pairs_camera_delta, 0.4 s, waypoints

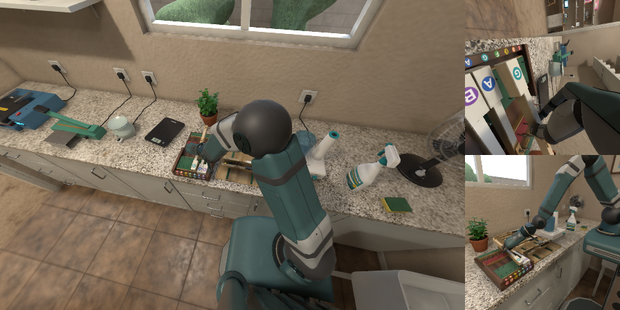R -176 -34 810, 8 -11 99, -98 -18 6, 1, tips 16 34 124, 16 57 126, 6 45 63. Base. Head 10 56. Camera 757, 0 -56 -83

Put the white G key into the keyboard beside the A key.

position x=+0 y=+5 z=+7 rotation rx=+1.0 ry=-0.3 rz=-0.4 grip=-1 thumb thumb_x=+0 thumb_y=+10 thumb_z=-3 index index_x=+1 index_y=-10 index_z=-3 | base forward=+0 left=+0 turn_left=+0.0
